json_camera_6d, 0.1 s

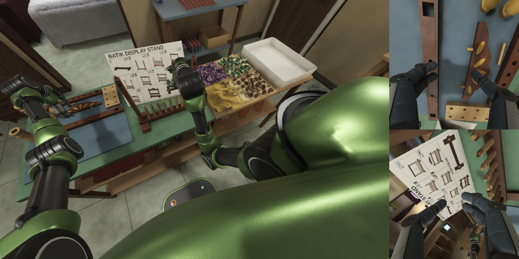R -108 -249 606, -45 -17 88, -8 99 15, 28, tips 0 -23 145, 12 22 147, -12 22 147. L -709 -110 732, 0 48 88, -45 -78 43, 64, tips 0 41 146, 12 -40 146, -12 -40 147. Base. Head -26 61. Camera 673, 0 -48 -88
{"right": {"position": [-0.108, -0.249, 0.606], "rotation": [0.891, 0.000, 0.454, -0.078, 0.985, 0.152], "gripper": 0.028, "thumb": [0.000, -0.023, 0.145], "index": [0.012, 0.022, 0.147], "middle": [-0.012, 0.022, 0.147]}, "left": {"position": [-0.709, -0.110, 0.732], "rotation": [-0.895, 0.390, -0.216, -0.446, -0.784, 0.432], "gripper": 0.064, "thumb": [0.000, 0.041, 0.146], "index": [0.012, -0.040, 0.146], "middle": [-0.012, -0.040, 0.147]}, "base": [0.000, 0.000, 0.000], "head": [-0.449, 1.067]}

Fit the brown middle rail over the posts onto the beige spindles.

{"right": {"position": [-0.107, -0.249, 0.606], "rotation": [0.891, 0.001, 0.455, -0.078, 0.985, 0.152], "gripper": 0.029, "thumb": [0.000, -0.023, 0.145], "index": [0.012, 0.022, 0.147], "middle": [-0.012, 0.022, 0.147]}, "left": {"position": [-0.708, -0.110, 0.731], "rotation": [-0.895, 0.390, -0.216, -0.446, -0.784, 0.432], "gripper": 0.064, "thumb": [0.000, 0.041, 0.146], "index": [0.012, -0.040, 0.146], "middle": [-0.012, -0.040, 0.147]}, "base": [0.002, 0.002, 0.000], "head": [-0.447, 1.067]}
